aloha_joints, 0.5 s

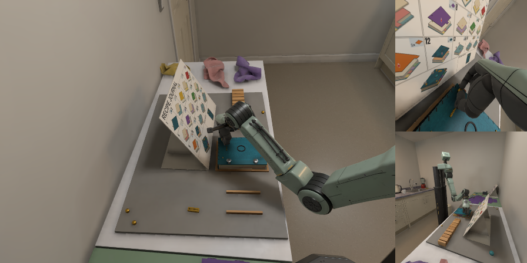R joints 36 25 99 -21 -91 29, 551 -418 50, 1 -2 -100, 31 -95 3, 1, tips 21 41 129, 24 67 131, 8 54 76, -13 51 68. Torso joints 606. Base. Camera 499 372 817, 15 -73 -67, -99 -12 -8
[0.631, 0.436, 1.728, -0.372, -1.589, 0.511, 0.01, 0.021, 0.041, 0.129, 0.024, 0.067, 0.131, 0.008, 0.054, 0.076, -0.013, 0.051, 0.068, 0.606, 0.000, 0.000, 0.000]

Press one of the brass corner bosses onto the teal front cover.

[0.631, 0.443, 1.736, -0.373, -1.604, 0.504, 0.00, 0.022, 0.045, 0.127, 0.025, 0.063, 0.129, 0.008, 0.054, 0.077, -0.013, 0.051, 0.069, 0.606, 0.000, 0.000, 0.000]
